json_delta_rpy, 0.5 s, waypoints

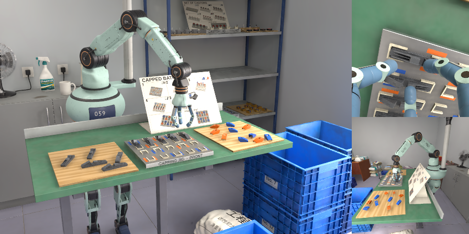R 516 277 85, 1 1 -100, 97 -23 1, 41, tips 0 -29 146, 25 14 147, -25 14 146. Base. Camera 1956 -429 603, -87 41 -29, 43 90 -1

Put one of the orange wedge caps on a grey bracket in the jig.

{"arm": {"position": {"x": 11.6, "y": 162.4, "z": -24.4}, "rotation": {"roll": -0.3, "pitch": 0.1, "yaw": -7.9}, "thumb": {"thumb_x": 0.0, "thumb_y": 0.1, "thumb_z": 0.0}, "index": {"index_x": 0.7, "index_y": 0.2, "index_z": -0.1}, "middle": {"middle_x": -0.7, "middle_y": 0.6, "middle_z": -0.1}}, "base": {"forward": -0.1, "left": 0.0, "turn_left": 0.0}}
